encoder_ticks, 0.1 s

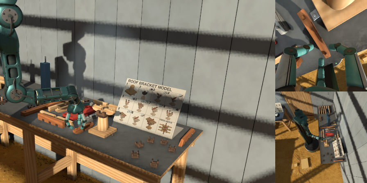R joints -18 -5 95 39 -65 114, 372 166 47, 8 7 -99, -27 -96 -9, 50, tips 0 -34 152, 29 16 152, -29 17 153. Torso joints 752. Base. Camera 342 -1267 696, 24 93 -29, 97 -23 7
1846,1992,3132,2491,1310,3342,50,0,-34,152,29,16,152,-29,17,153,752,0,0,2048

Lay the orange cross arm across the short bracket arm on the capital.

1846,1996,3087,2505,1343,3312,50,0,-34,152,29,16,152,-29,17,153,752,0,0,2048
